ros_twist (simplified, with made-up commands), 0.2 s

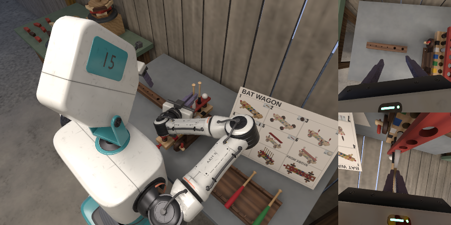R 507 74 247, 94 24 -25, -25 97 0, 9. L 424 332 241, 33 8 -94, 25 -97 0, 80. Base. Camera -34 -402 987, 41 50 -76, 71 -70 -9

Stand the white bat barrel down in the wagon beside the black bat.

right_twist: {linear: {x: 0.003, y: -0.001, z: -0.061}, angular: {x: 0.00, y: 0.00, z: 0.00}}
right_gripper: {position: 0.000}
left_twist: {linear: {x: 0.000, y: 0.000, z: 0.000}, angular: {x: 0.00, y: 0.00, z: 0.00}}
left_gripper: {position: 0.080}
cmd_vel: {linear: {x: 0.000, y: 0.000}, angular: {z: 0.00}}
